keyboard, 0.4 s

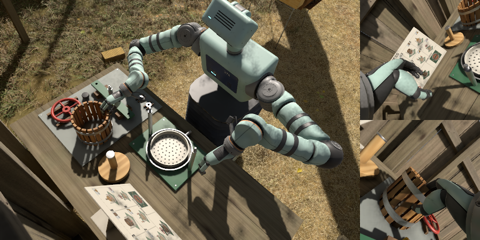R -246 953 656, -42 85 -32, -68 -52 -51, 15, tips 13 26 104, 18 59 105, 3 49 105. L 164 784 345, 0 100 0, 86 0 51, 44, tips 12 -11 105, 18 -68 106, 3 -68 105. Base. Camera 1042, 7 83 55, 100 -8 0

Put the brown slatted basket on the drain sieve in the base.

R> d1 r19 s2 q1 x15 thumb 2 9 -4 index 0 -2 0 middle 0 -3 -2
